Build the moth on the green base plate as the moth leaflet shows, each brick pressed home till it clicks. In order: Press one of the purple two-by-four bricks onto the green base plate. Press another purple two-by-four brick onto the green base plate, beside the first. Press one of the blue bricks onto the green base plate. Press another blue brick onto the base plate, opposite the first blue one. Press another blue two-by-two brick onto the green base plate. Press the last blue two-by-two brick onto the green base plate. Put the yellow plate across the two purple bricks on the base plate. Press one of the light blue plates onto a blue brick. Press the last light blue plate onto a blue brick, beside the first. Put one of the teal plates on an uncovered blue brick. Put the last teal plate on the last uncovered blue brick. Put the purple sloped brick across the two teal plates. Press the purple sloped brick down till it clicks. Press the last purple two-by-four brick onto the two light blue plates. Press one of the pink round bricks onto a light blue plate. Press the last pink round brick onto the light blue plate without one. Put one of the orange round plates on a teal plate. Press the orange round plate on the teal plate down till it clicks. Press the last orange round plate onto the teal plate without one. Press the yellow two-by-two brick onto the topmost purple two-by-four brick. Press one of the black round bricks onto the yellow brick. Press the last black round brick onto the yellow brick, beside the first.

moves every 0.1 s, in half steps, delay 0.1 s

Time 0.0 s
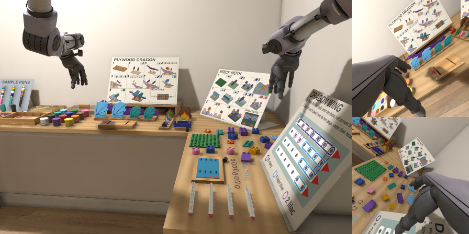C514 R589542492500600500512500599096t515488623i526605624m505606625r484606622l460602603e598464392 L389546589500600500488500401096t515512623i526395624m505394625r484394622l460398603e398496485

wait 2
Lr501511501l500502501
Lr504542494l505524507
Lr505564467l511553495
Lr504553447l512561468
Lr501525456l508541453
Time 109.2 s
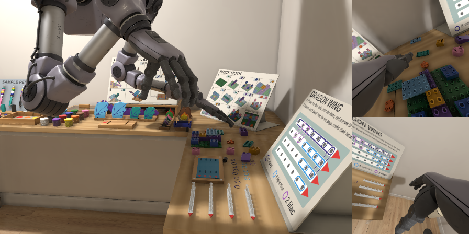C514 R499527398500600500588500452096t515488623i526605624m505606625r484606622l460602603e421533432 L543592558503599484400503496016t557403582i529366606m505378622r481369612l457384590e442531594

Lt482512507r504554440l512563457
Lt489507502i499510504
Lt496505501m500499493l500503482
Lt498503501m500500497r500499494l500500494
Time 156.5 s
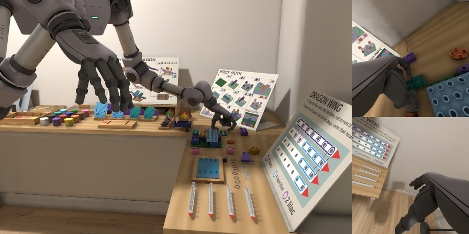C514 R467527387500600500588500452096t515488623i526605624m505606625r484606622l460602603e389533421 L559603577499600500400500491024t516480608i523426610m505456574r489460566l473462559e458533594

hold
Li500499501
hold
Lt500498501i500501501
Lt500494501i500504501
hold
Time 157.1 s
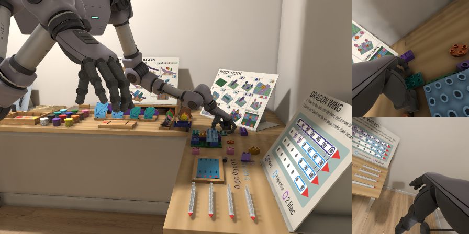C514 R468527387500600500588500452096t515488623i526605624m505606625r484606622l460602603e389533421 L559605577500600500400500491024t516481608i523428609m505456574r489460566l473462559e458533592

Li500504501
Li500504500
Li500504500
Lt500498500i500502500
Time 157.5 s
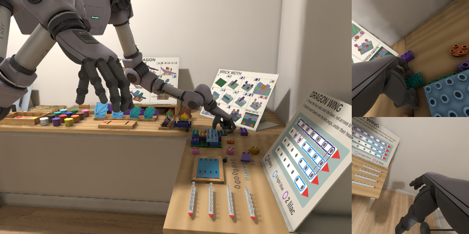C514 R468527387500600500588500452096t515488623i526605624m505606625r484606622l460602603e389533421 L559605577500600500400500491017t516476608i523432609m505456574r489460566l473462559e458533592

Lt500497499i499505498m500500499r500500499l500500499
Lt501490497i499511496m500500497r500500497l500500497
Lt502484495i499516493
Lm500500497r500500497
Lt502482494i499516492m500500497r500500497l500500498
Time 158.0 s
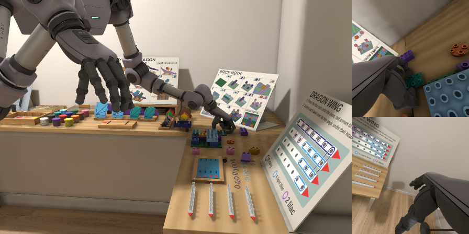C514 R468527387500600500588500452096t515488623i526605624m505606625r484606622l460602603e389533421 L559605577500600500400500491015t515475607i523434609m505456572r489460563l473462557e458533592

Li499517492m500500497l500500498
Lm500500497r500500497l500500498
Lm500500497r500499497l500499498
L496504502
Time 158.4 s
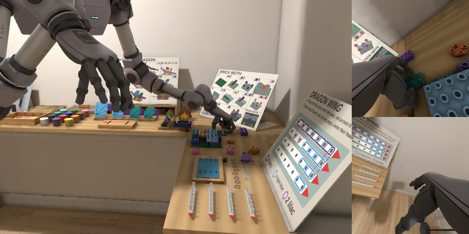C514 R468527387500600500588500452096t515488623i526605624m505606625r484606622l460602603e389533421 L559605577500600500400500491015t515475608i523434609m505456568r489460560l473462555e458533592

L496486502m500500497r500499497l500499498
L495464498
L486440489m500500497r500499498l500499498
L472434473501502502500
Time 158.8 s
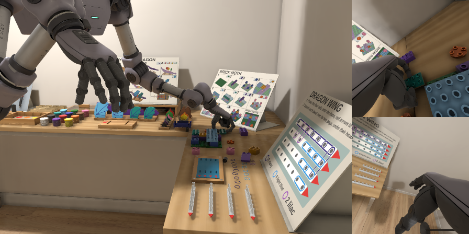C514 R467527387500600500588500452096t515488623i526605624m505606625r484606622l460602603e389533421 L558602577500600500400500491015t515475608i523435609m505456565r488459557l473461553e457533594

L451448450499502503500
L435468433m500499499r500499500l500499499
L423486423500500504500
L421498422
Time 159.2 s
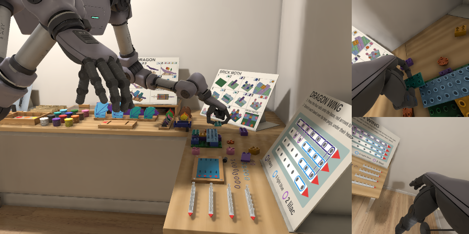C514 R468527387500600500588500452096t515488623i526605624m505606625r484606622l460602603e389533421 L547591566499600500400499492015t514475609i523435609m505456563r488457556l472460551e446534593

L423500423500502504500
L424502424
L428506427
L436514437499500503500
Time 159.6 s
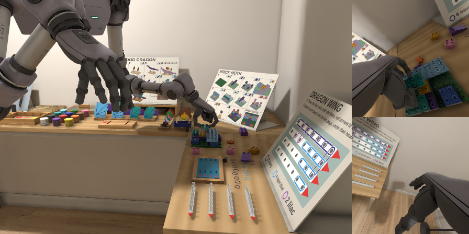C514 R468527387500600500588500452096t515488623i526605624m505606625r484606622l460602603e389533421 L531591550497600500400497492015t514475609i523435609m505455563r488457556l472459551e430539576

L456522456
L477528478
L491522491
hold
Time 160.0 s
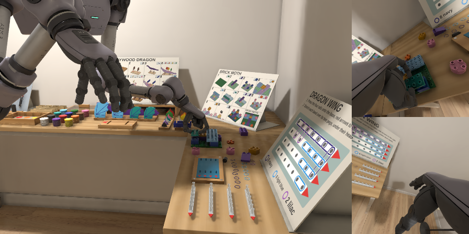C514 R468527387500600500588500452096t515488623i526605624m505606625r484606622l460602603e389533421 L523595542496600500400496492015t514475609i523435609m505455563r488457556l472459551e424539568

hold
L501500502
hold
hold
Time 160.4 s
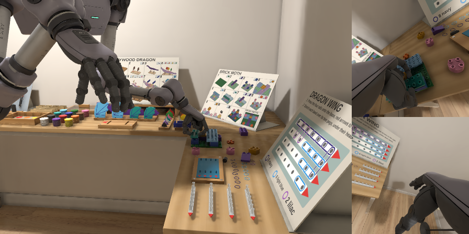C514 R468527387500600500588500452096t515488623i526605624m505606625r484606622l460602603e389533421 L523596542496600500400496492015t514475609i523435609m505455563r488457556l472459551e424539568

L501502502504502505500t504482492
L502502505506502508500
L504504505505500506500
L503506503
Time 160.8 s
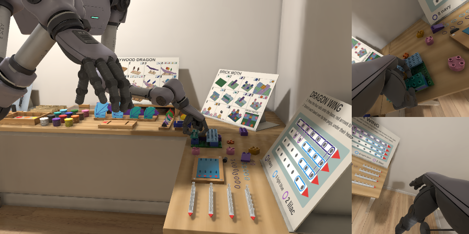C514 R467527387500600500588500452096t515488623i526605624m505606625r484606622l460602603e389533421 L523596543493600502400494493015t515475609i523435609m505455563r488457556l472459551e426539568

L503506501
L503504501
L503504501
L500506500
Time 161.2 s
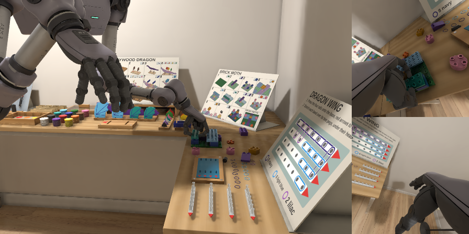C514 R468527387500600500588500452096t515488623i526605624m505606625r484606622l460602603e389533421 L524597543492600503401493493015t515475609i523435609m505455563r488457556l472459551e427540568

hold
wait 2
L498504501501502502500
L497504499
hold
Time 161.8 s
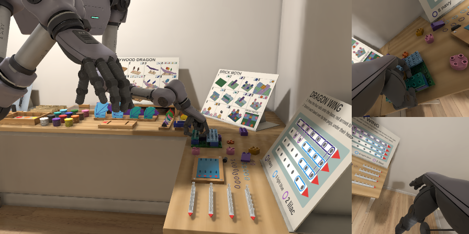C514 R468527387500600500588500452096t515488623i526605624m505606625r484606622l460602603e389533421 L524597543492600504401492494015t515475609i523435609m505455563r488457556l472459551e427540568

hold
L497508499t504477489i498520488
L497512499499500503500i498521488
L497516499t505475488i498522487
L496518500500500504500
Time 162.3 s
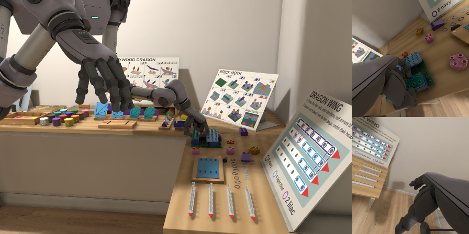C514 R468527387500600500588500452096t515488623i526605624m505606625r484606622l460602603e389533421 L524598543491600503401492494015t515475608i523435609m505455563r488457556l472459551e427540568

L496520500500500504500
L496522500500500504500
L495524498500500504500t504475488
L493526499500500504500
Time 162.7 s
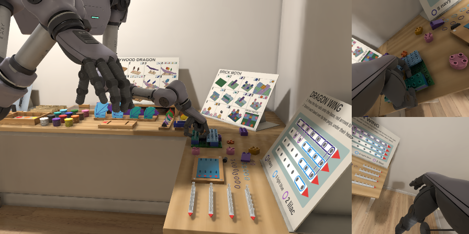C514 R468528387500600500588500452096t515488623i526605624m505606625r484606622l460602603e389533421 L524598543490599503401490494015t515475608i523435608m505455563r488457556l472459551e428540568

L493528499500500504500
hold
hold
L494526501504500505500
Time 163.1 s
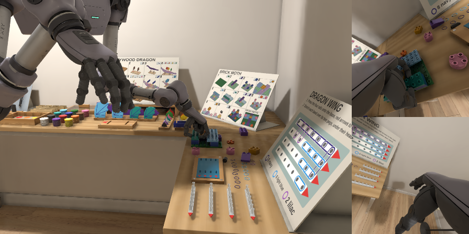C514 R468528387500600500588500452096t515488623i526605624m505606625r484606622l460602603e389533421 L524599543488599503401489493014t514475607i523436607m505455563r488457556l472459551e429540568

L496530500507500506500
L496530500505502506500
Lt505475490i499520491
hold
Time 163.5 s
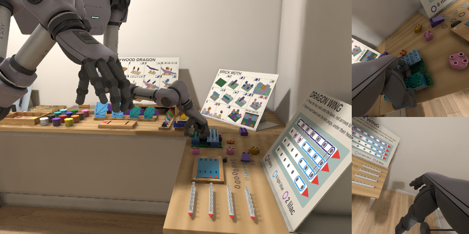C514 R468528387500600500588500452096t515488623i526605624m505606625r484606622l460602603e389533421 L524599543486599504401486493014t513475607i522437606m505455563r488457556l472459551e430540566

hold
L496514500t502487496i499511497
L497502499503502501500t500500499i500501500
L497500499503502497500t500501500i500500499
L497500499503500492500i500500499
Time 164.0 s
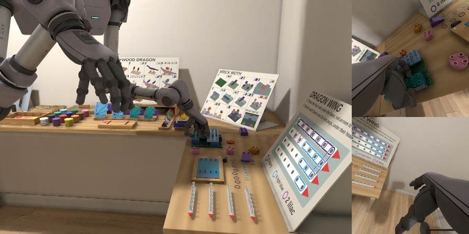C514 R468528387500600500588500452096t515488623i526605624m505606625r484606622l460602603e389533421 L524599543486599505401486493015t513475608i523436607m505455563r488457556l472459551e430541566

L497500499502500490500t500502500i500500499
L497498499500500491500
Lt500505500i500498499
hold
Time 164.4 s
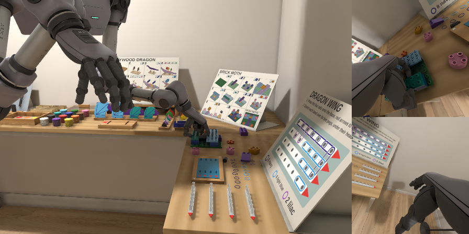C514 R467527387500600500588500452096t515488623i526605624m505606625r484606622l460602603e389533421 L524599543491599506401492493018t513477607i523435606m505455563r488457556l472459551e427540566

Lt500502500
Lt501499501i500496502m500501505r500502504l500502504
Lt502499501i500496503m500501506r500501505l501503505
L498502501i500496503m500500507r500501505l501502506
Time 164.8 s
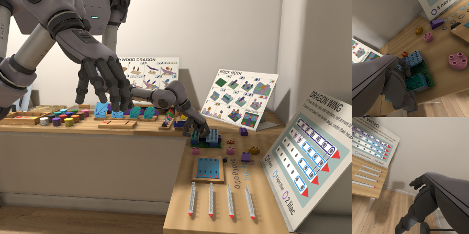C514 R467527387500600500588500452096t515488623i526605624m505606625r484606622l460602603e389533421 L524598543492599506401492493021t513480608i523431607m505456565r488458558l472461552e427540566

L498498501i500497502m500500506r500501505l500501504
L498482501
L500462500r500501503
L502446499m500500502l500500501
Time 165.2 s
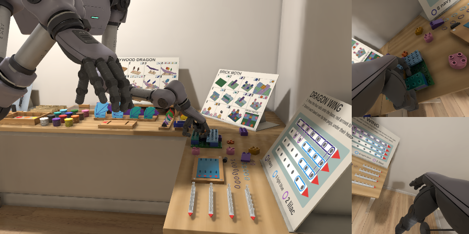C514 R467527387500600500588500452096t515488623i526605624m505606625r484606622l460602603e389533421 L524596543492599506401492493023t515480608i523428609m505456572r489459564l473462557e427540566

L502442499r500500502l500500502
L502460499t501500500
hold
hold
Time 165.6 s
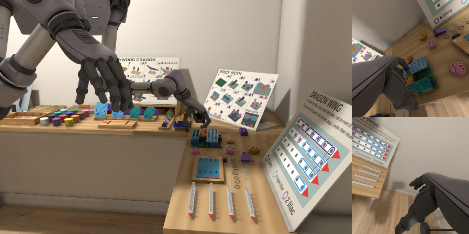C514 R468527387500600500588500452096t515488623i526605624m505606625r484606622l460602603e389533421 L524587543492600506401492493023t515480608i523428610m505456574r489460566l473462559e427540566

hold
Lt500500501i500499502m500500501
Lt500505508i500492510m500499512
Lt499516514i501480515m500486535
Lt499527514i502473513m500463548
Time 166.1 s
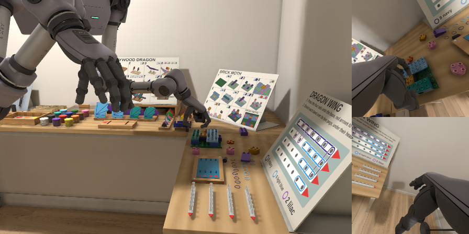C514 R467527387500600500588500452096t515488623i526605624m505606625r484606622l460602603e389533421 L524586543492599506401492493028t515482613i523423616m505456580r489460566l473462559e427540565

Lt500526507i502478505m500443538
Lm500455518
Lt501508499i501495499m500472502
Lm500488499
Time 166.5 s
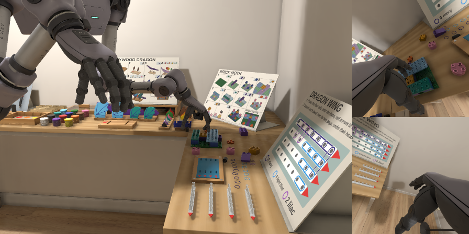C514 R468527387500600500588500452096t515488623i526605624m505606625r484606622l460602603e389533421 L524587543492599506401492493095t515510623i526397625m505403626r489460566l473462559e427540565

hold
L505500496t500491501i499507501m500505500
L517500484t500488501i499510501m500511500
L532500468499504498500t500486501i499512500m500513500
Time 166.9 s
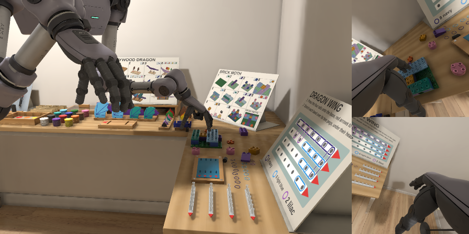C514 R467527387500600500588500452096t515488623i526605624m505606625r484606622l460602603e389533421 L524587542492599506401492493094t515508624i525399625m505398625r489460566l473462559e428540564

L546498451499510498500t500488500i499511500m500511500
L555498442498514496500t500489500i499511500m500510500
L564498434497516497500t499488500i499511500m500511500
L568500432497516497500t499488500i499511500m500511500
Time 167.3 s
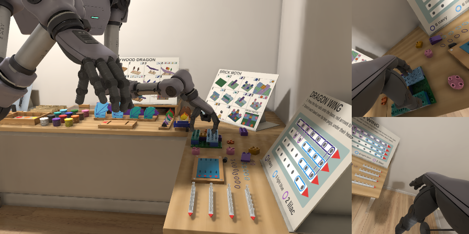C514 R468527387500600500588500452096t515488623i526605624m505606625r484606622l460602603e389533421 L534586532494600506400494500065t516493624i524413625m505413625r489460566l473462559e438542555

L569498429497516497500t500499500i499506500
L568498428497516497500t501491500i500504500r500500499l500500499
L568498428497516497500t500501500i500501500m500501500r500501500l500501500
L569500429497516497500t500497500i500504500m500503500l500500501
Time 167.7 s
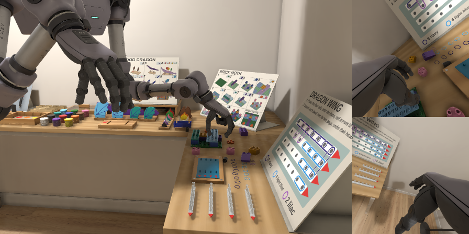C514 R467527387500600500588500452096t515488623i526605624m505606625r484606622l460602603e389533421 L547586519495600504401495510050t515486624i523421625m505422625r489460566l473462559e449541547

L569500429496518495500t500496500l500500501
L564502434496516495500t501480497i499510499m500510498r500499498l500499498
L558506439496514495500t500499500i500501500m500501500r500499500l500500499
L545514453497512497500t500503500
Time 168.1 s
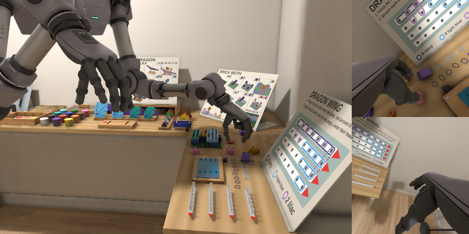C514 R468527387500600500588500452096t515488623i526605624m505606625r484606622l460602603e389533421 L561586504498600503403497522037t515478624i523426625m505426625r489460566l473462560e463537538

L527524472r500500501l500500501
L512526488l500500501
hold
hold
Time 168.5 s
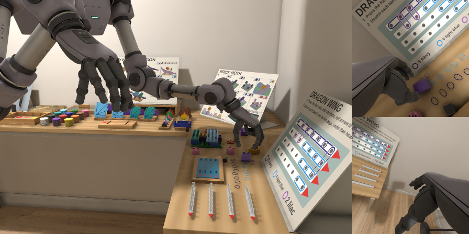C514 R468527387500600500588500452096t515488623i526605624m505606625r484606622l460602603e389533421 L567590498499600501404498527041t515481624i523426625m505425625r489459566l473462559e470534534

hold
L496516500499502498500
L495532498497502497500
L494542501
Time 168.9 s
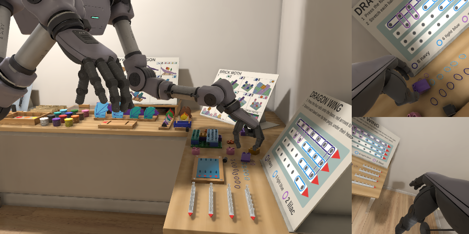C514 R468527387500600500588500452096t515488623i526605624m505606625r484606622l460602603e389533421 L567593497500600501404499528041t515481624i523425625m505425625r489459566l473462560e469535534

L498536501
L500522500
hold
hold
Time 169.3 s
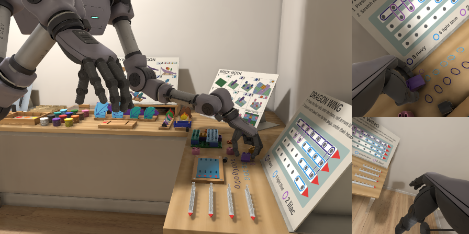C514 R468527387500600500588500452096t515488623i526605624m505606625r484606622l460602603e389533421 L567599497500600500404500528041t515481624i523425625m505425625r489459566l473462560e470534535

Lt500498500i500502500m500501500
Lt500495500i500505500m500505500
hold
Lt500496500i500505500m500505500
Lt500496500i500505500m500505500
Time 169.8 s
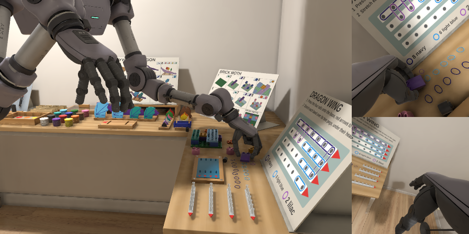C514 R468527387500600500588500452096t515488623i526605624m505606625r484606622l460602603e389533421 L567599497500600500404500528032t515477624i523430625m505429625r489459566l473462560e470534535

Li500505500m500505500
Lt500501500i500501500m500502500
Lt501486497i499507498m500505498r500500499l500500499
Lt503471490i499514496m500512495r500500497l500500497
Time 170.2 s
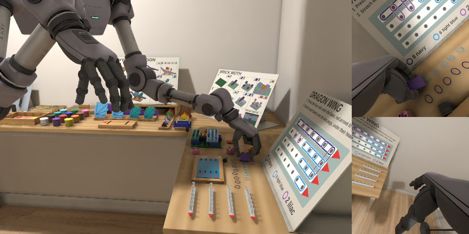C514 R468527387500600500588500452096t515488623i526605624m505606625r484606622l460602603e389533421 L567599497500600500404500528029t515476624i522433625m505433625r489459566l473462559e470534535

Lt504460483i498519493m500517492
Lm500517492r500500497
Lt504462484i498522493m500519492r500500497l500500498
Ll500500498
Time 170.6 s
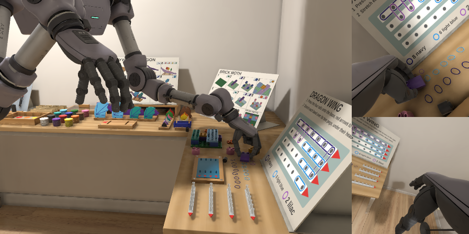C514 R468527387500600500588500452096t515488623i526605624m505606625r484606622l460602603e389533421 L567599497500600500404500528025t515473624i522433625m505433625r489459562l473462557e470534535

Lr500500497l500500498
Lt506462483i498521492r500499497l500500498
L500498500500502500500
L500482500r500499497l500499498
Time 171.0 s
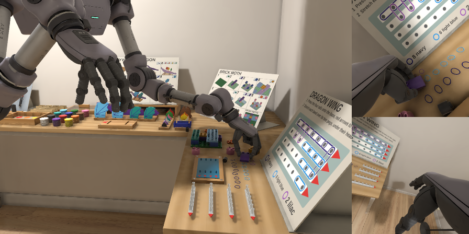C514 R467527387500600500588500452096t515488623i526605624m505606625r484606622l460602603e389533421 L567599497500600500404500529025t514474624i522434626m505433625r488459558l473462554e470534535

L498466505500506500500
L490460516500516500500
L480464529500528500500r500499499l500499498
L470472540500534500500
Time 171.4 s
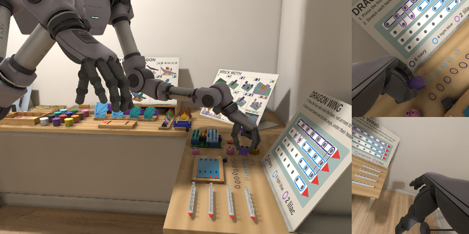C514 R468527387500600500588500452096t515488623i526605624m505606625r484606622l460602603e389533421 L564592500500600500408500539025t515474624i522434626m505433625r488458556l473461552e467536539

L465478544500538500500
L460486549502538499500
L461490550500538500500
L460492553501540502500
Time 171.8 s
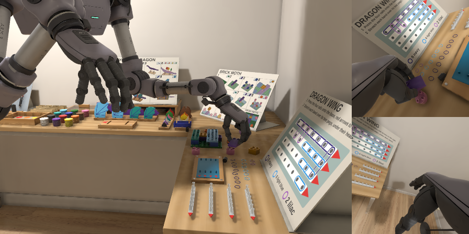C514 R467527387500600500588500452096t515488623i526605624m505606625r484606622l460602603e389533421 L557588510501600500421501562025t515474624i522434626m505433625r488457556l472461551e462540552

L462494552501540502500
L461494550500538500500
L459496551500538500500
L460496553501538502500
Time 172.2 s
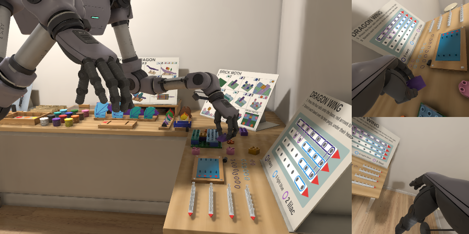C514 R467527387500600500588500452096t515488623i526605624m505606625r484606622l460602603e389533421 L548587521502600501442500581025t515474624i522434626m505433625r488457556l472461551e460540568

L462496552501538502500
L460494553501538502500
L460496553501538502500
L460496553501538502500
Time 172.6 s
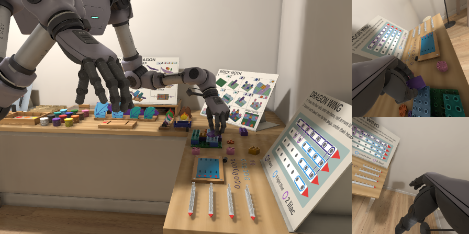C514 R467527387500600500588500452096t515488623i526605624m505606625r484606622l460602603e389533421 L540586531502600502466499594025t515474624i522434626m505433625r488457556l472461551e459536585

L463496554501538502500
L462496552501538502500
L462498552501538502500
L465502549499534503500
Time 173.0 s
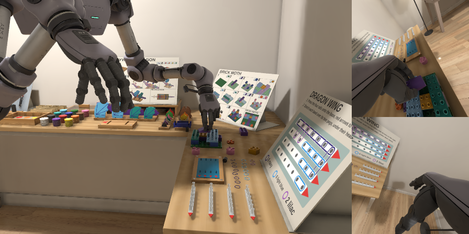C514 R468527387500600500588500452096t515488623i526605624m505606625r484606622l460602603e389533421 L532585542502600502492498600025t515474624i522434626m505433625r488457556l472461551e460528601

L470508544501530502500
L479518531501522502500
L486526517501514502500
L494518505
